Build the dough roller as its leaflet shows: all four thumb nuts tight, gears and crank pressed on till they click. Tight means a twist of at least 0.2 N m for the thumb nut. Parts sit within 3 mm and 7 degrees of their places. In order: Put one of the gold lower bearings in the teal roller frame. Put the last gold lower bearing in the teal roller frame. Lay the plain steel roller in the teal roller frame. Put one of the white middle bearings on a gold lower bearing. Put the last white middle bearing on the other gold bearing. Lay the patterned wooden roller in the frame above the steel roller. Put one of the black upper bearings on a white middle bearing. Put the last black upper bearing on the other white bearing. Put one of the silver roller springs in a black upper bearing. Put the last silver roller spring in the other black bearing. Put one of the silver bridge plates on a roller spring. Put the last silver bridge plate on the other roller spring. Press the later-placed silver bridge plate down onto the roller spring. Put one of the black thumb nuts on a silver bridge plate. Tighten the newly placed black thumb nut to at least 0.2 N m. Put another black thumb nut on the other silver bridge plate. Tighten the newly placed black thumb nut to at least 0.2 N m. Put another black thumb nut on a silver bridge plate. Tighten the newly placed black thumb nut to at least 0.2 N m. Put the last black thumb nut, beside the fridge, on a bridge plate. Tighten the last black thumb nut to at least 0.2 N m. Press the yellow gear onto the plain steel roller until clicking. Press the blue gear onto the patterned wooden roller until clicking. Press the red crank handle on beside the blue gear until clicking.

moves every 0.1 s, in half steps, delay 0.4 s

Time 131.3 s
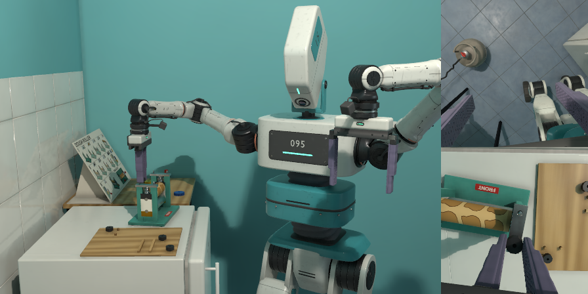C511 R431613674500600500485500401025e482556727 L587583531500600500418500557128e658516555

hold
R503508503
R504508502
R503506500
R503506497
hold
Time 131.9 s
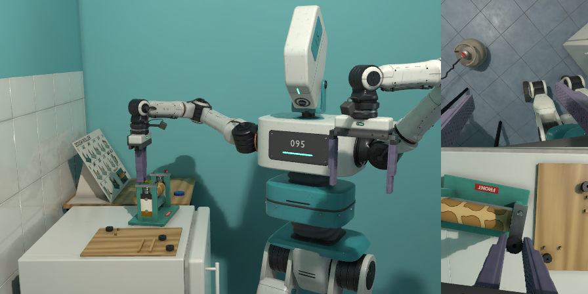C511 R431613674499600500485499401025e483556728 L587583531500600500418500557128e658516555

R502508496
R499508496
R497506494
hold
R496508496
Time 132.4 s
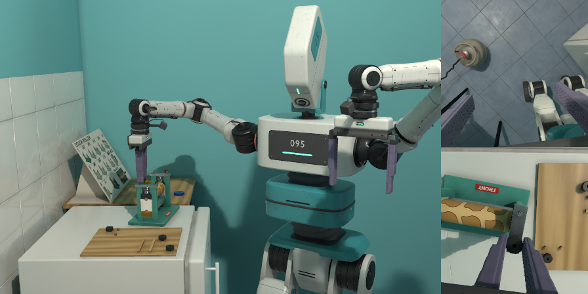C511 R431613674499600500484500401025e483556728 L587583531500600500418500557128e658516555

R496508498
R493506501
R494506503
R496508504
R494508508
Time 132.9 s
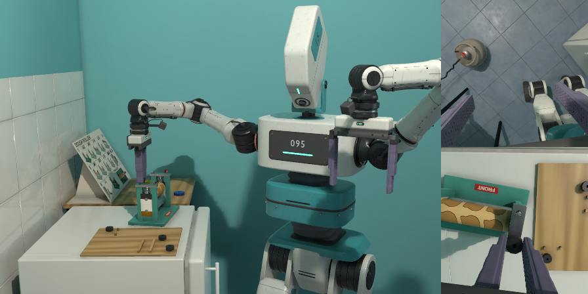C511 R430613673500600500485500401025e482556727 L587583531500600500418500557128e658516555

R495508510
R497506511
R497508514
R498508515
R499508517
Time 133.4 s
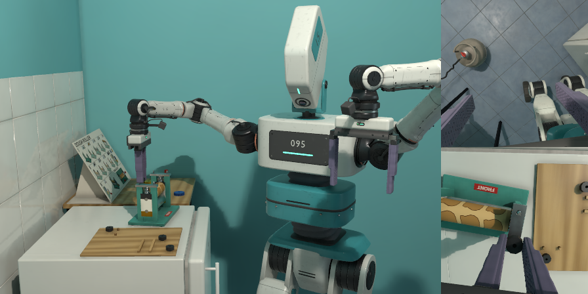C511 R430613673500600499485499401025e483556727 L587583531500600500418500557128e658516555

R498508510
R501506501501500499500
hold
R501508499501498499500
hold
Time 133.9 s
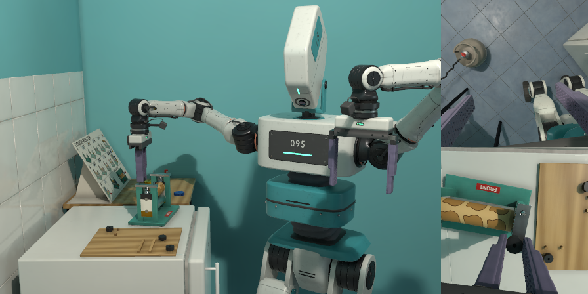C511 R430613675499600499485499401025e484556728 L587583531500600500418500557128e658516555

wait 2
R504506499
R504506496
R506508495
hold
R503506494
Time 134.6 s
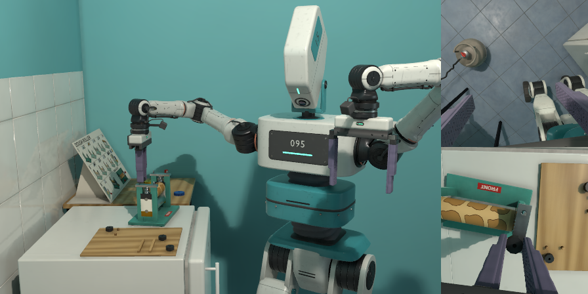C511 R430613675499600500486500401025e484555728 L587583531500600500418500557128e658516555

hold
R500506494499500499500
R497508494
hold
R496506493
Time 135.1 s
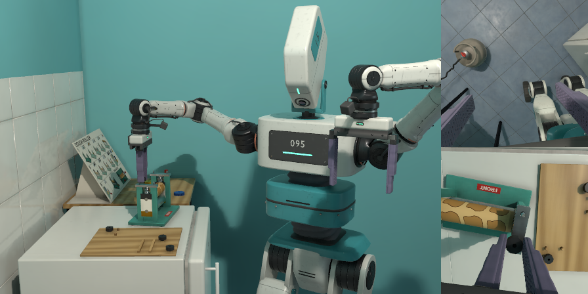C511 R431613675499600500485500401025e483555728 L587583531500600500418500557128e658516555

R495506494
R493508495
R492506497
R493506498
R492508500
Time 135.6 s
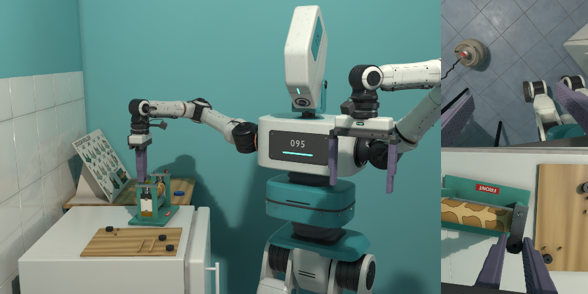C511 R431613674500600500485500401025e483556727 L587583531500600500418500557128e658516555

R490508501
R486506502
hold
R484508504
R487508504
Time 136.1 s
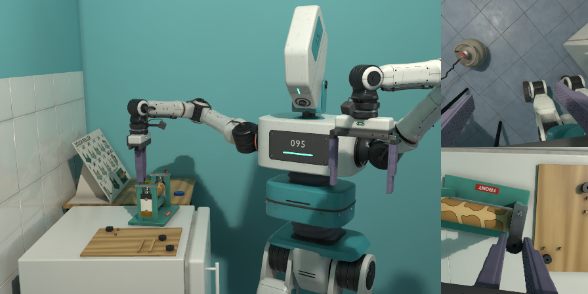C511 R431613674501600500486500401025e482556727 L587583531500600500418500557128e658516555

R491506505
R496506504
R498508504
R501508501
R501506501
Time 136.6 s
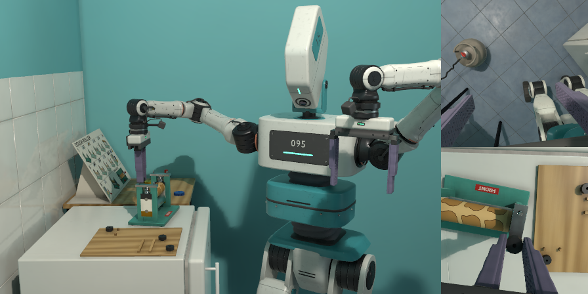C511 R430613674501600499486499401025e482556727 L587583531500600500418500557128e658516555

R503506500
hold
R503508500
hold
R501506501500498497500
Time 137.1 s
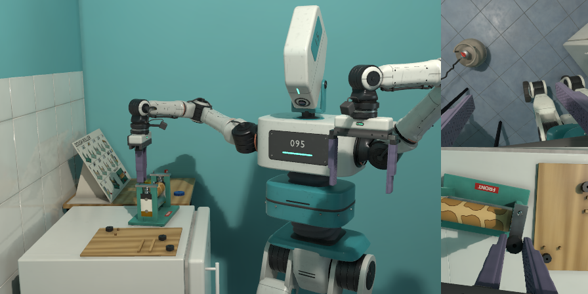C511 R431613674499600499485499401025e483555728 L587583531500600500418500557128e658516555

R501506504
hold
R501508507
R500508508
R501506510
hold
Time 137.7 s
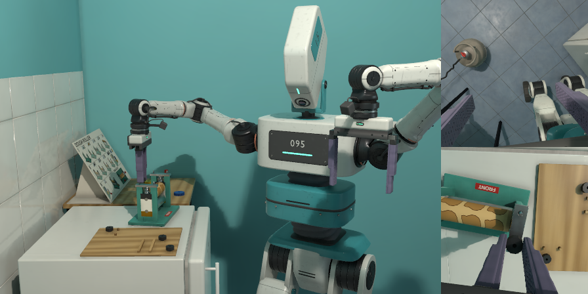C511 R431613674499600499486499401025e483555728 L587583531500600500418500557128e658516555

R501508507
R503508506
R504508504
R506508503
R507506505
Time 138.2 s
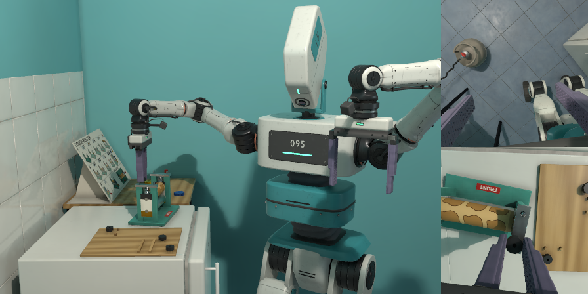C511 R431613675499600499486499401025e484555728 L587583531500600500418500557128e658516555

R508508503
R506508500
R506506497
R506508497
R504508496
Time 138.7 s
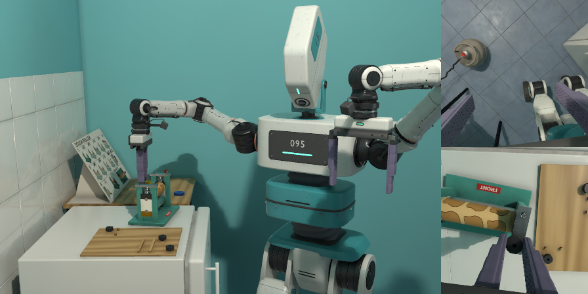C511 R431613675499600499486499401025e485555729 L587583531500600500418500557128e658516555

R499502499
hold
R499504501
R500506500
R500506500
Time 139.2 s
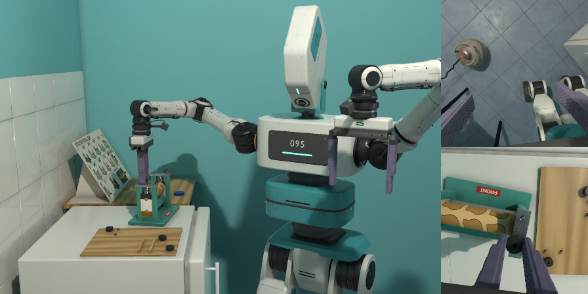C511 R432615675500600500486500401025e484555728 L587583531500600500418500557128e658516555

R500506500
R500508500
R500510500
hold
hold
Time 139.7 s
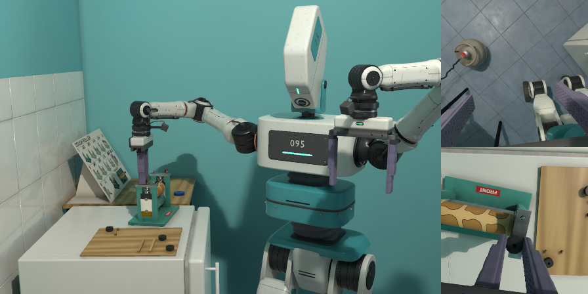C511 R432615675500600500486500401025e485555729 L587583531500600500418500557128e658516555

R500508500
hold
hold
R500500500
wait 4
R497502500500546500500
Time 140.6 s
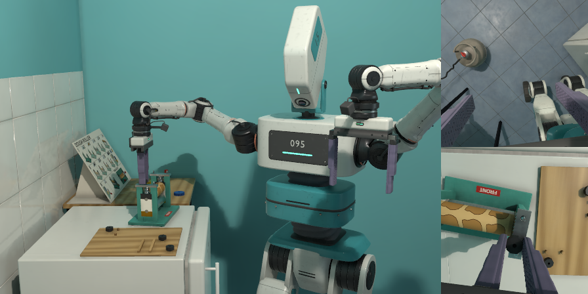C511 R432615675500600500486500401025e485555729 L587583531500600500418500557128e658516555

R497502500500594500500
R500502500499608501500
R499502501499608501500
R498502507500610500500e504488499
R498502513501612499500
R499502520504614499500
R500502527506614497500
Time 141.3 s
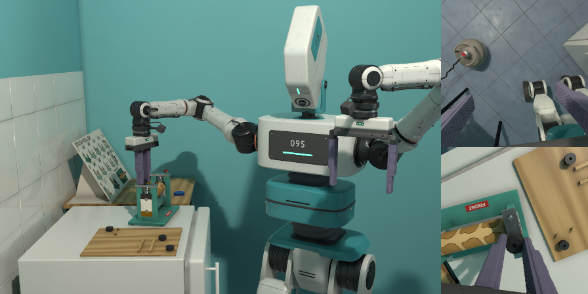C511 R432615674499600498429499430025e486551728 L587583531500600500418500557128e658516555

R506502533507614496500 L500498506
R511502536507616493500e509476495
R517506536509616492500e505478493
R518508535509614492500
R515502527506614495500
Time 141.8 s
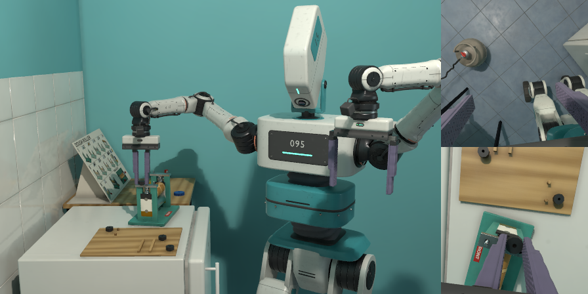C511 R430615670497600495403498524025e487547727 L587583530500600500417500556128e658516555

R513502520505612493500
R519502518505610493500 L504498502
R521502516505610493500
R518502511502612493500
R515502502499610493500e502476485
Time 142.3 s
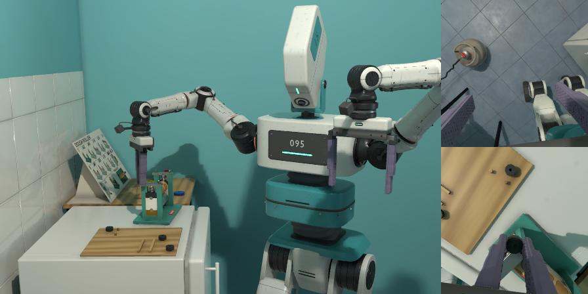C511 R429615673496600497475502597025e488541725 L586583531500600500418500557128e658516555

R516502494500608494500 L504502499
R518502487496610496500
R516502479494610497500
R515502475494610497500
R511502471492610497500
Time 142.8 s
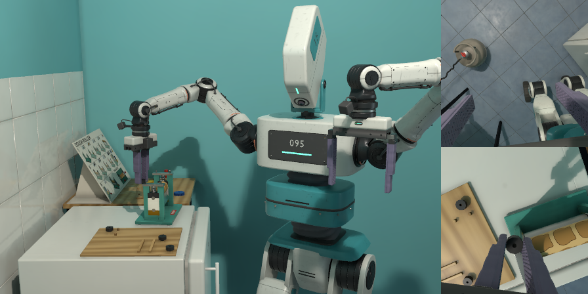C511 R430615677498600501564501577025e490534722 L586583532500600500418500557128e658516555

R507502469489602500515e502476476
R503502470490564501509
hold
R497502473492504500500 L496502496
hold
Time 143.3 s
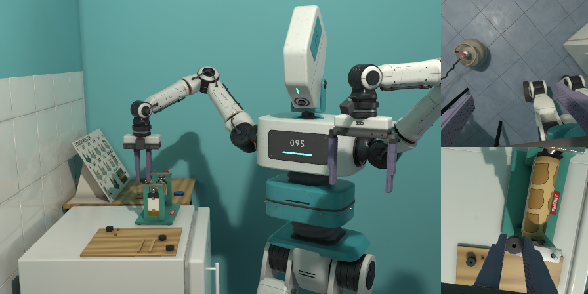C511 R432615678500600504597501474026e492521713 L587583532500600500418500557128e659516555

hold
R500500503 L500498503
R499500501
hold
R501500499
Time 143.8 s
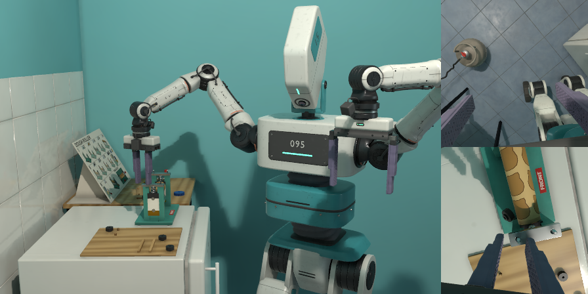C511 R432616674500600501590500457035e491521711 L587583531500600500417500556128e658516555

hold
hold
R500500500500454500500
R500500500500408500500
R500500500500392500500
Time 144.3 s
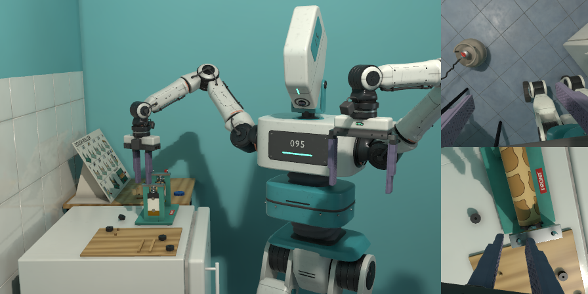C511 R432616675500600500590500457035e492521712 L587583531500600500418500557128e658516555

R500500500500392500500
R500500500500392500500
R499500501500390500500e492540527
R499502501501390501500
R499502499501392501500
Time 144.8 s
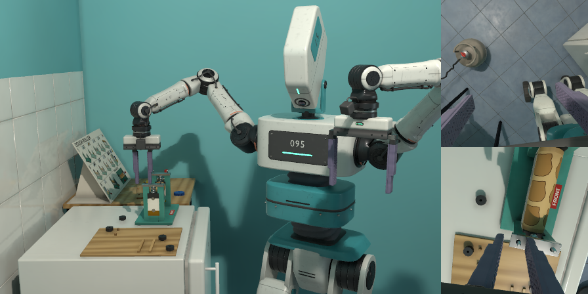C511 R432616675500600500598500521035e491529718 L587583531500600500418500557128e658516555

R501500499500392500500
R500500500500392500500
R500500500500392500500
R500500500501390501500
R500500500501390501500e494530511
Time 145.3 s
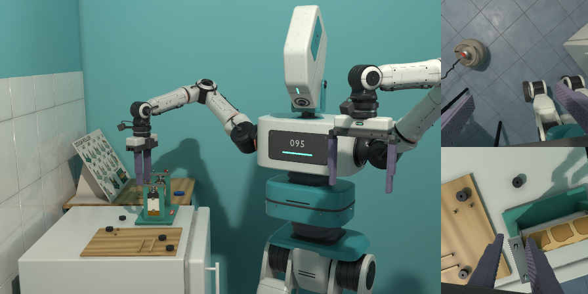C511 R432616675499600500531500595035e489538724 L587583531500600500418500557128e658516555

R500500500500392500500
R500500500501392499500
R500502500501390499500
R500500500500390500500
R500500500500392500500
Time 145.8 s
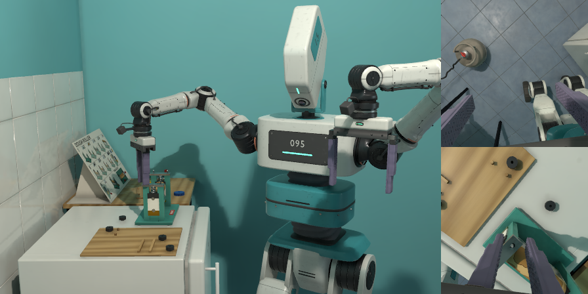C511 R432616675499600500441500581035e488544726 L587583531500600500418500557128e658516555

R500500500500392500500e497520506
R500500500500392500500
R500500500501392501500
R500500500501390501500
R501500501500390500500e494520503
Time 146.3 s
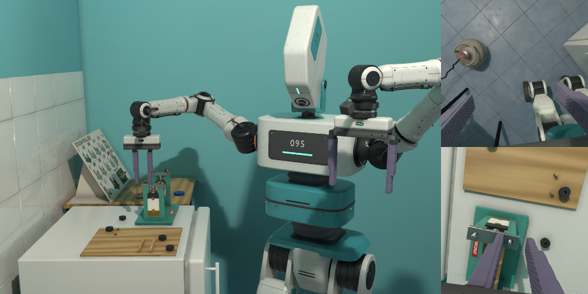C511 R432616675500600499401500489035e486549728 L587583531500600500418500557128e658516555

R500500500501398499466
R500500500500438500500
R500502500500480500500
R500500500
hold
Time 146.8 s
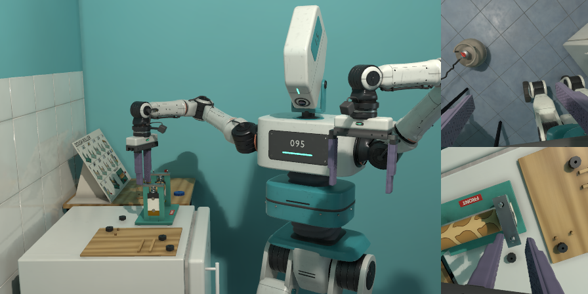C511 R432616675500600499469499405035e485555729 L587583531500600500418500557128e658516555

R499500499500500500500
hold
hold
R499500499500546500500
R500500497500594500500
R502500496499610501500
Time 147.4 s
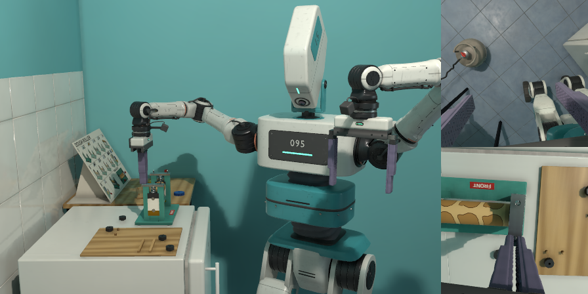C511 R432616675500600500487500401005e485555729 L587583531500600500418500557128e658516555

R500500494499610501500e506490500
R499500493497610500500
R496500490496612501500
R493500490499612501500
R492500488497612503500
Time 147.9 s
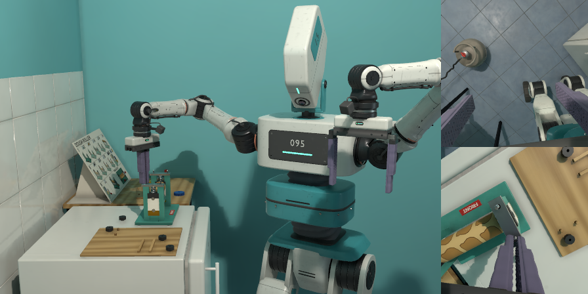C511 R433616676500600501422500437006e486552728 L587583532500600500418500557128e658516555

R489500488497612503500e503486497
R488500490498610504500e502488496
R486500491497612506500e503484494
R485500492497612506500
R483500494497610506500
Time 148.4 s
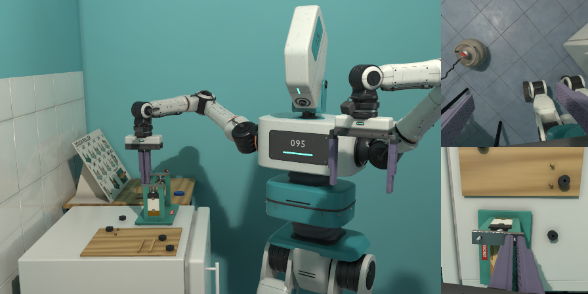C511 R434616676501600501407501537005e487547727 L587583532500600500418500557128e658516555

R485500495500612506500
R485500495500612506500
R486500497500612506500
R486500497500612506500
R486500497501610504500e503476486
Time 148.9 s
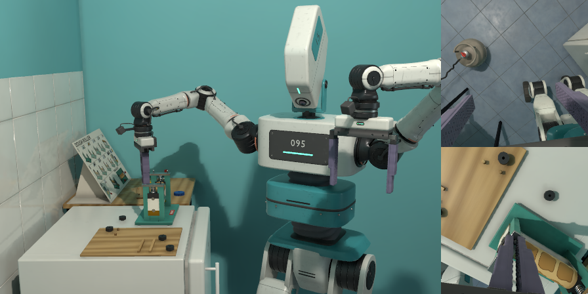C511 R434616675502600500475500597005e488542726 L587583531500600500418500557128e658516555

R487502495500610503500
R487502495500612503500
R487502495500612503500
R488502492498610504500
R486500494498610504500
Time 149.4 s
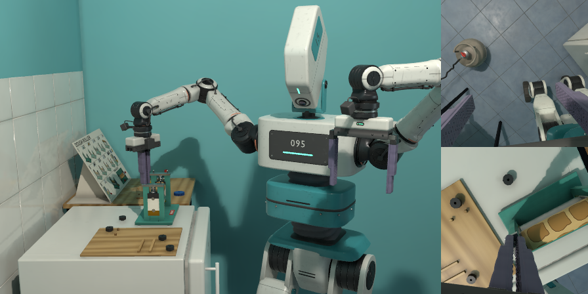C511 R433616675501600501578499562005e489533721 L587583532500600500418500557128e658516555

R486500494500604503529e501468472
R485500495500566503500
R485500495498524504500
hold
hold
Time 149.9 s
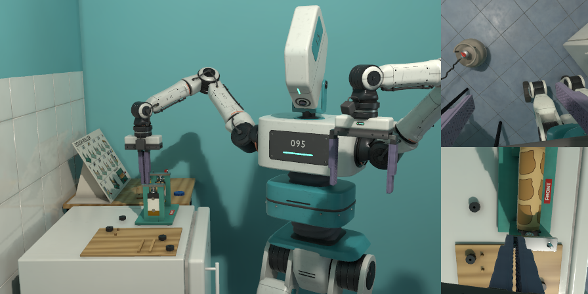C511 R434616675502600501594499466005e491523714 L587583531500600500418500557128e658516555

R497502500
hold
hold
hold
R500502500500454500500
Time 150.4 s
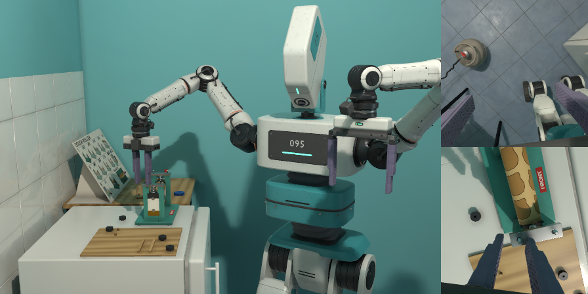C511 R432616675500600500590500456035e491522713 L587583531500600500418500557128e658516555

R500500500500408500500
R501500501500392500500
R500500500500392500500
R500500500501392501500
R499500501501390501500e493538522
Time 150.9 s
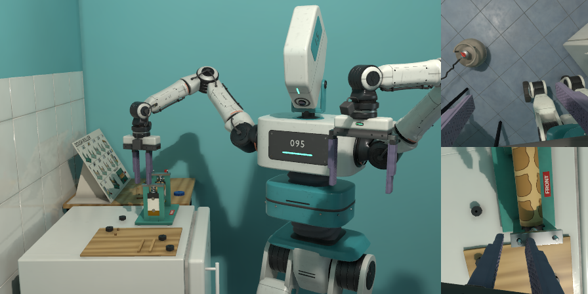C511 R432616675500600500599500489035e491526716 L587583531500600500418500557128e658516555

R500502500501390499500
R500500500500392500500
R500500500500392500500
R500500500500390500500
R500500500500392500500
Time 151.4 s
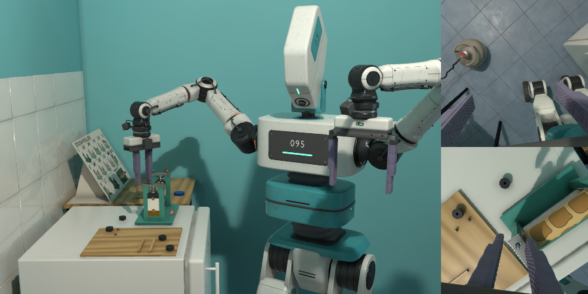C511 R432616675500600500559500581035e489536722 L587583531500600500418500557128e658516555

R500500500500392500500
R501500501500390500500e494530511
R500500500501390501500
R500502500501392501500
R500500500500392500500
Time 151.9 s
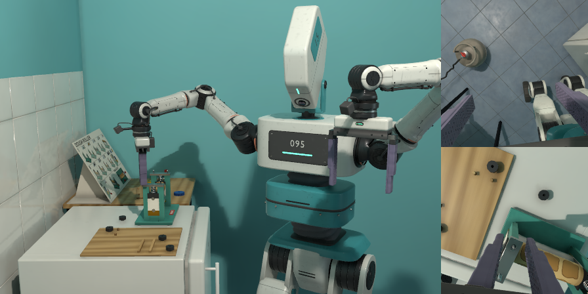C511 R432616675500600500460500592035e487543726 L587583531500600500418500557128e658516555

R500500500500392500500
R500500500501392499500
R501500499501390499500e493522504
R500500500500390500500
R500500500500392500500
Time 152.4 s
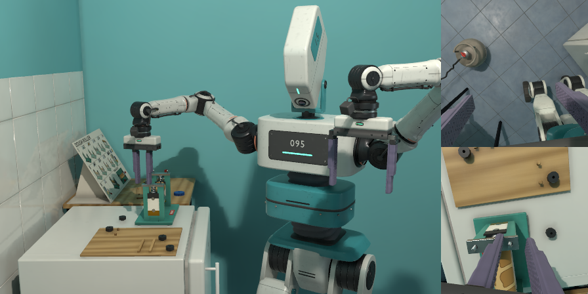C511 R432616675499600499401499511035e487549728 L587583531500600500418500557128e658516555

R501500501500392500500
R501500501500390500500
R500500500500398500465e492520500
R500500500501438501500
R500500500501480501500 L500500500
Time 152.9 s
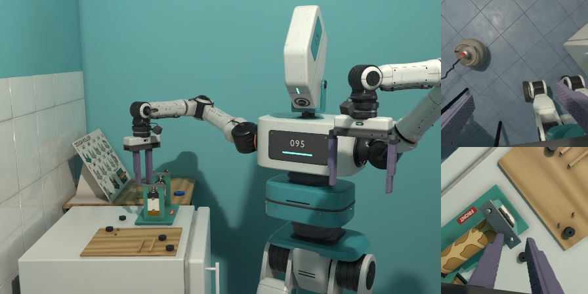C511 R432616675500600499441499419035e485553728 L587583531500600500418500557128e658516555

R500500500
hold
hold
hold
hold
